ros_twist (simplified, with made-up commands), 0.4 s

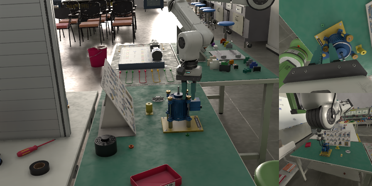R 662 184 887, 0 0 -100, 95 -32 0, 25. Base. Camera 866 1382 1369, 0 -93 -36, -100 2 -5

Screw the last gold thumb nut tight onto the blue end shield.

twist: {linear: {x: 0.001, y: -0.001, z: 0.000}, angular: {x: 0.00, y: 0.00, z: 0.04}}
gripper: {position: 0.012}
cmd_vel: {linear: {x: 0.000, y: 0.000}, angular: {z: 0.000}}
